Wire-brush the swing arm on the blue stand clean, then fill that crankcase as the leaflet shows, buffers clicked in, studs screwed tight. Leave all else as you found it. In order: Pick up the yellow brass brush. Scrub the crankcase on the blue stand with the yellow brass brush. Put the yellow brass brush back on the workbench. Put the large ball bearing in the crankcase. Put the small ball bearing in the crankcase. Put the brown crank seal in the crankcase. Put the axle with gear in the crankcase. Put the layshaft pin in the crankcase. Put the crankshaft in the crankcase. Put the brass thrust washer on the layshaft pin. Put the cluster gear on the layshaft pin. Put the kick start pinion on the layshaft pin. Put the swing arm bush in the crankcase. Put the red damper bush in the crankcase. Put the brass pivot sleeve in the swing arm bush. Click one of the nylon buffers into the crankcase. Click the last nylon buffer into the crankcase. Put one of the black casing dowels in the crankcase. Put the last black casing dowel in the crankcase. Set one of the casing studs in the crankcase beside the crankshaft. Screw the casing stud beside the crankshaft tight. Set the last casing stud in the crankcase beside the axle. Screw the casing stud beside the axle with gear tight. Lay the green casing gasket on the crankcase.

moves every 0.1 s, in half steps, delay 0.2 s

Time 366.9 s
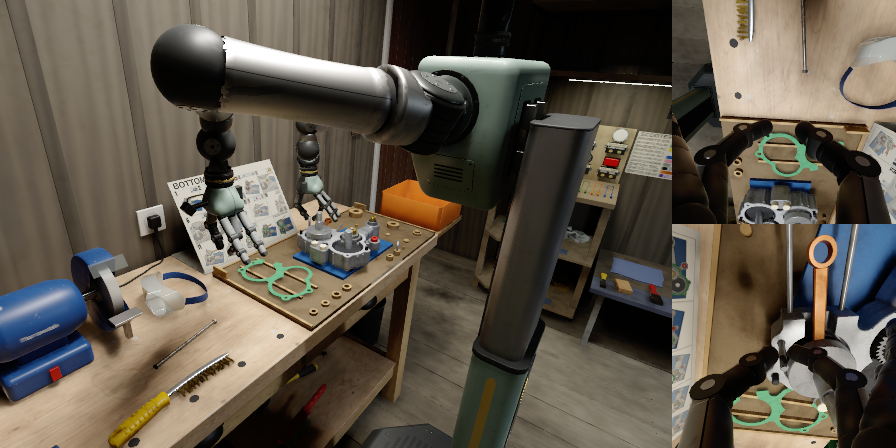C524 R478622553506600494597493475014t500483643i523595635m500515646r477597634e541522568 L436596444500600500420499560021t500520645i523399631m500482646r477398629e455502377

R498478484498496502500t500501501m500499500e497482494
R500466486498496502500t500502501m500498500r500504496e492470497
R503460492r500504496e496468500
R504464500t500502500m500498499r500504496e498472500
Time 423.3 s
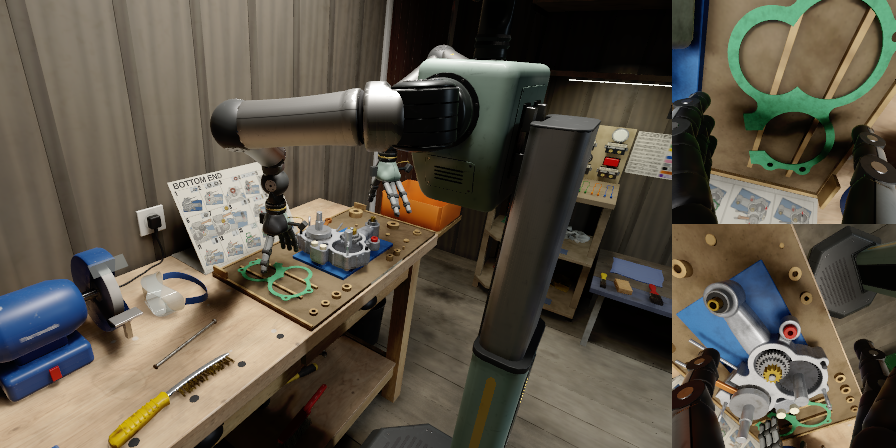C524 R537604544500600499553499415126t500427646i523603629m500574647r477603629e582496589 L456634504501600501463502407126t500576645i523426647m500426647r477426646e450529438

hold
hold
hold
R502498498
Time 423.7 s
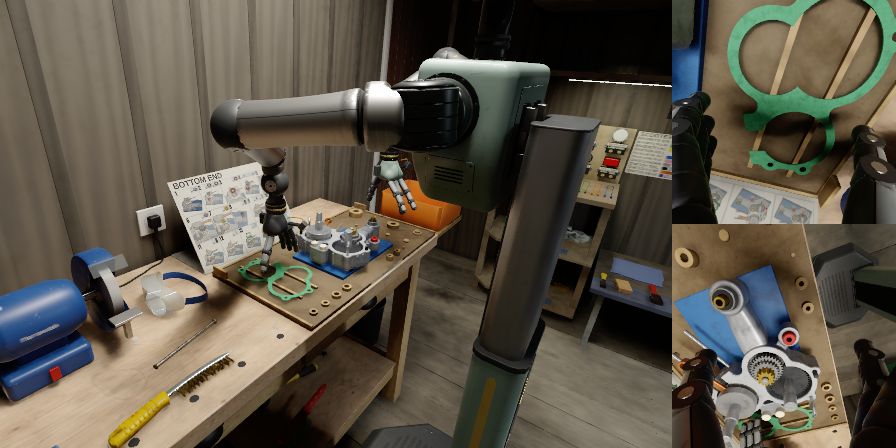C524 R539604546501600499562499422126t500425645i523603629m500574647r477603629e586497590 L456634504501600502462502407126t500576645i523426647m500426647r477426646e450529438

hold
L500498496
R500498496
L500498496
hold
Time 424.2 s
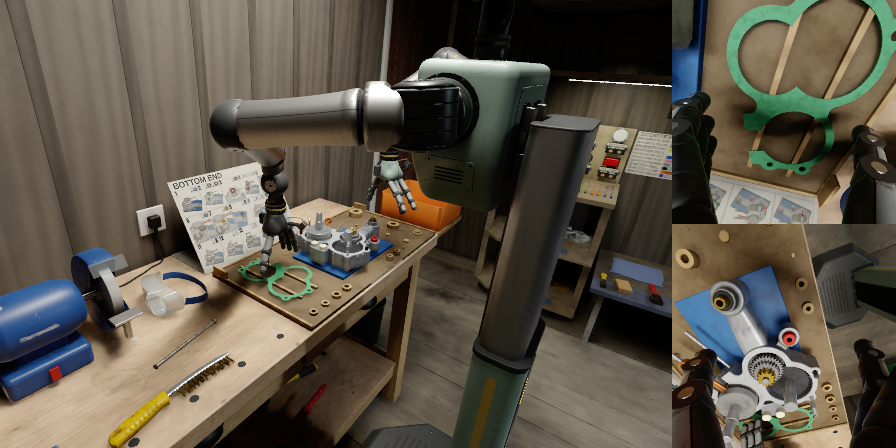C524 R539604546501600499562499422126t500425645i523603629m500574647r477603629e586497590 L456634504501600502462502407126t500576645i523426647m500426647r477426646e450528437

L500498498
hold
L500504498
L500520498
L500534498500498500500
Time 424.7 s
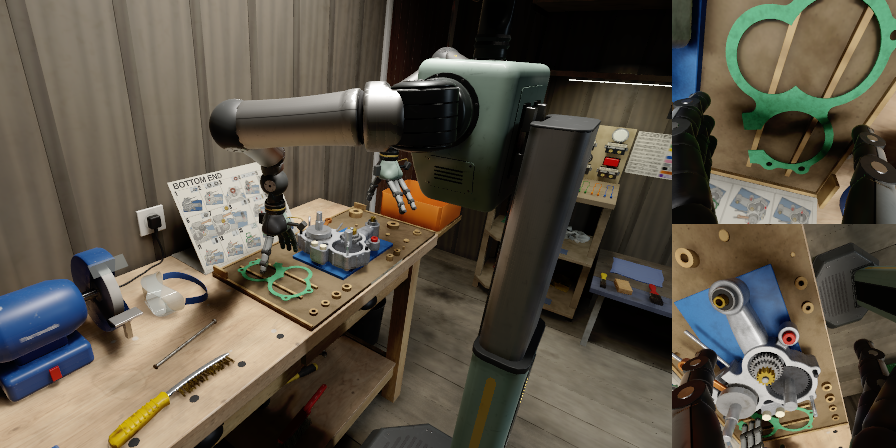C524 R539604546501600499562499422126t500425645i523603629m500574647r477603629e586497590 L456634504501600502462502407126t500576645i523426647m500426647r477426646e450528437

L500536498
L500534500
L502530498
L502522498
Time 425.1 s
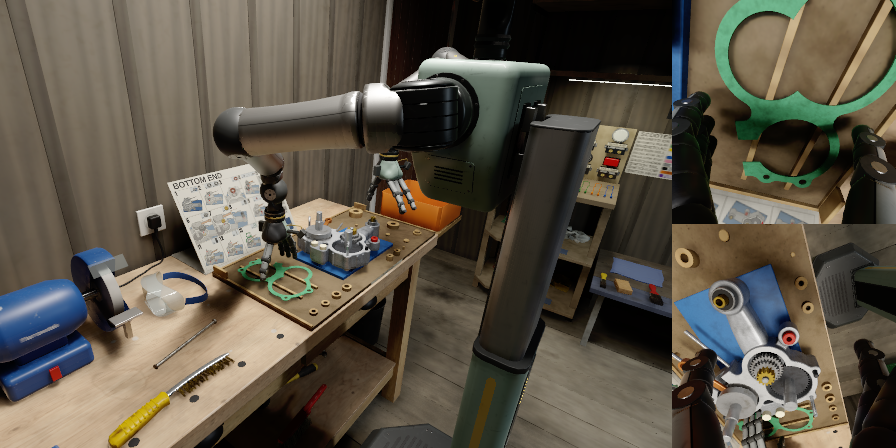C524 R539604546501600499562499422126t500425645i523603629m500574647r477603629e586497590 L456641504501600501463502407126t500576645i523426647m500426647r477426646e451532438

L502516498
L500510496
L500504496
hold
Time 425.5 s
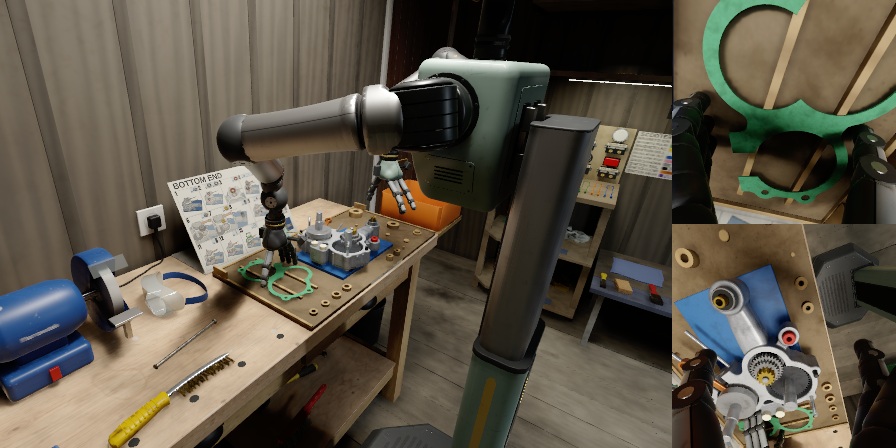C524 R539604546501600499562499422126t500425645i523603629m500574647r477603629e586497590 L456646504501600501463502407126t500576645i523426647m500426647r477426646e452536440

hold
Lt500499500i500501500m500501500r500502500
Lt500495500i500505500m500504500r500505500
Lt500492500i500508500m500508500r500508500
Lt500489500i500510500m500510500r500510500
Lt500489500i500510500m500510500r500511500
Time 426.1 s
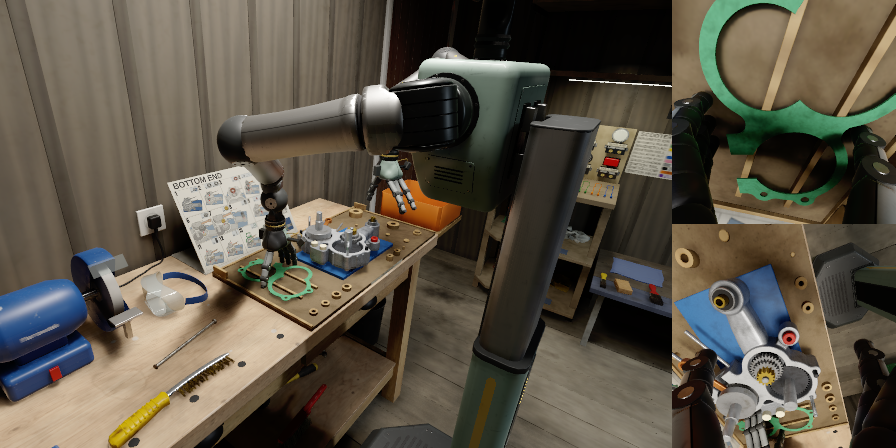C524 R539604546501600499562499422126t500425645i523603629m500574647r477603629e586497590 L456647504501600501463502407126t500573645i523429647m500429647r477429647e452536440

Lt500490500i500511500m500510500r500511500
Lt500491500i500511500m500511500r500511500
Lt500504500i500498500m500511500r500499500
Li500497500m500511499
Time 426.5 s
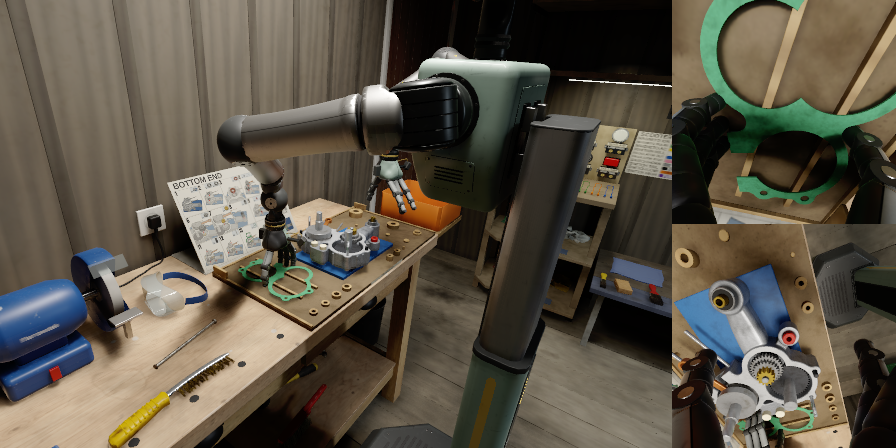C524 R539604546501600499562499422126t500425645i523603629m500574647r477603629e586497590 L456647504501600501463502407106t500565645i523441647m500442647r477440646e452536440

Lm500511500
Lt500493501i500504500m500498500r500505500
Lt500487502i500508501m500498501r500508501
Lt500482502i500510501m500499501r500510501
